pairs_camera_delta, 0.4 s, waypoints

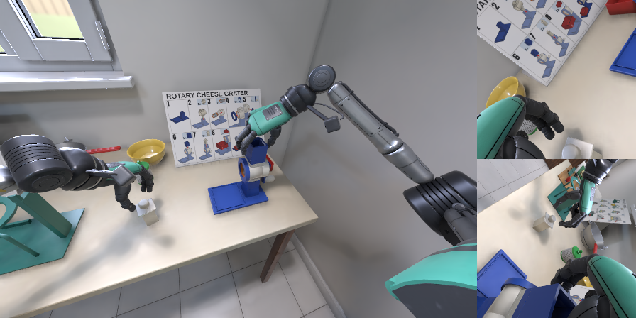R 50 -34 471, -17 54 83, -94 15 -29, 61, tips 15 9 124, 24 84 125, 6 84 125, -10 40 65, -21 39 57. L -260 99 425, -5 79 61, -11 60 -79, 46, tips 15 -16 124, 24 -78 125, 6 -78 125, -10 -40 66, -21 -39 60. Base. Camera 472, 6 -78 -62

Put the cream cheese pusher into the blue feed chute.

R: position x=+4 y=-10 z=-15 rotation rx=-0.1 ry=-0.2 rz=+0.0 grip=+1 thumb thumb_x=-1 thumb_y=-1 thumb_z=+0 index index_x=+0 index_y=+0 index_z=+0 middle middle_x=+0 middle_y=+0 middle_z=+0 ring ring_x=+0 ring_y=+0 ring_z=+0 little little_x=+0 little_y=+0 little_z=+1 | L: position x=-2 y=+11 z=+12 grip=-4 thumb thumb_x=+0 thumb_y=-3 thumb_z=+0 index index_x=+0 index_y=+2 index_z=+0 middle middle_x=+0 middle_y=+3 middle_z=+0 ring ring_x=+0 ring_y=+0 ring_z=-1 little little_x=+0 little_y=+1 little_z=-1 | base forward=+0 left=+0 turn_left=+0.0
